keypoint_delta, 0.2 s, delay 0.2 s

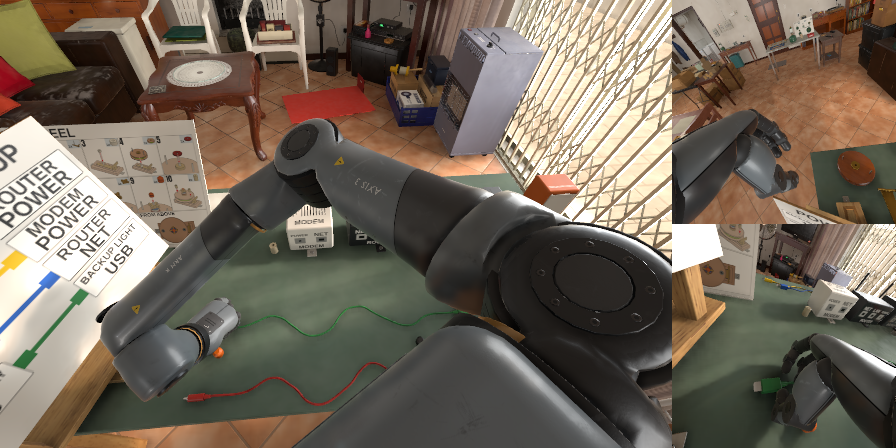R -254 611 224, -25 96 8, 48 6 87, 12, tips 17 27 107, 26 66 109, 6 44 75, -13 40 67. L -563 114 27, -4 96 29, 91 -9 41, 30, tips 17 -23 123, 26 -70 124, 6 -70 124, -15 -70 121. Base. Head -35 50. Camera 612, 0 77 64, 100 0 0

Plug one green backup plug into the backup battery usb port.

R500507500502499505497499497t500503500i500497500m500500500r500500500 L500500500505499502497500498t500500500i500500500m500501500r500500500 B500500500 E501499
